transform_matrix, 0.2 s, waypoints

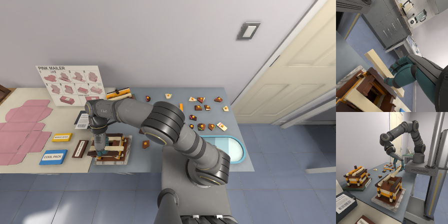R 147 455 196, 0 17 -99, -100 1 0, 16, tips 12 26 104, 17 54 105, 3 55 105. Base. Head 0 58. Camera 8 160 744, 53 0 -85, 0 -100 0
matrix: -0.009 -1.000 0.002 0.147 -0.986 0.010 0.166 0.455 -0.166 0.000 -0.986 0.196; gripper: 0.016; thumb: 0.012 0.026 0.104; index: 0.017 0.054 0.105; middle: 0.003 0.055 0.105
base: 0.000 0.000 0.000
head: 0.000 1.014

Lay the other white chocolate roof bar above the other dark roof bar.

matrix: -0.008 -1.000 0.002 0.152 -0.985 0.009 0.175 0.494 -0.175 -0.001 -0.985 0.179; gripper: 0.001; thumb: 0.013 0.034 0.103; index: 0.017 0.049 0.104; middle: 0.003 0.053 0.105
